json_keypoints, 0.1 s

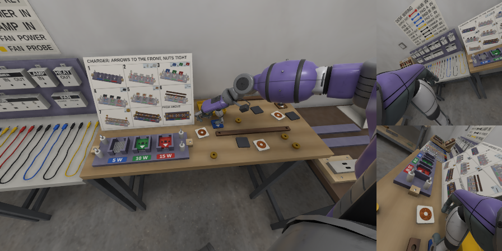R 459 -339 40, 0 1 -100, 68 74 0, 34, tips 15 13 109, 15 81 111, 6 43 74, -10 40 66. L 240 360 377, 0 0 -100, -100 0 0, 96, tips 15 12 123, 21 -106 124, 4 -106 125, -13 -107 122. Base. Head -32 49. Camera 149 -41 502, 56 -35 -75, -53 -85 0
{"right": {"points": [459.9, -339.7, 160.4, 441.2, -358.3, 40.3, 477.5, -318.8, 40.5], "thumb": [14.9, 13.4, 109.2], "index": [15.1, 80.8, 110.9], "middle": [6.1, 43.4, 73.7], "ring": [-10.1, 40.1, 66.0]}, "left": {"points": [239.7, 359.9, 497.3, 181.9, 359.9, 377.3, 297.9, 359.9, 377.4], "thumb": [15.1, 12.0, 123.1], "index": [21.1, -105.7, 124.2], "middle": [4.0, -106.2, 125.3], "ring": [-12.5, -106.9, 121.5]}, "base": [0.0, 0.0, 0.000], "head": [-0.554, 0.850]}

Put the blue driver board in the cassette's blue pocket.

{"right": {"points": [457.2, -364.3, 155.4, 442.9, -386.3, 35.3, 472.2, -341.1, 35.6], "thumb": [14.7, 13.8, 109.9], "index": [15.0, 80.3, 110.4], "middle": [6.1, 43.8, 73.5], "ring": [-10.0, 40.2, 66.1]}, "left": {"points": [239.9, 359.9, 497.3, 182.0, 360.0, 377.2, 298.0, 359.9, 377.3]}, "head": [-0.552, 0.848]}
